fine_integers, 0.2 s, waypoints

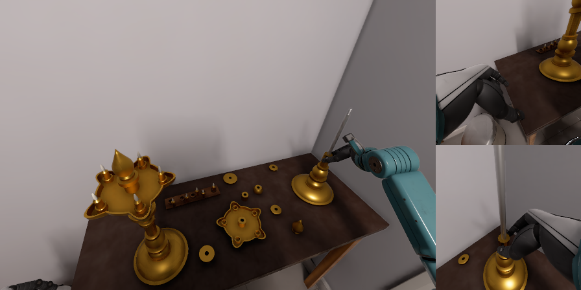R 498 -543 179, 60 24 -76, 38 -93 0, 13, tips 15 25 124, 15 63 125, 7 45 63. L 363 305 82, -1 -49 -87, -100 2 0, 48, tips 15 -4 125, 15 -90 126, 6 -44 74. Base. Head -18 38. Camera 161 -27 608, 75 -24 -62, -31 -95 0
49786,-54341,17886,-27781,-5438,-10170,1333,1532,2527,12420,1529,6258,12509,673,4461,6302,36284,30453,8205,19107,-19592,5024,4761,1518,-412,12460,1519,-8957,12569,632,-4390,7435,0,0,0,-3128,6631

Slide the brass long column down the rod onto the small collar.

47796,-54395,19130,-27782,-5437,-10185,2408,1530,1713,12420,1534,7363,12510,672,4361,6602,36255,30384,8173,19107,-19593,5023,4840,1512,-424,12462,1522,-8978,12568,633,-4391,7447,-4,-25,-2,-3124,6632
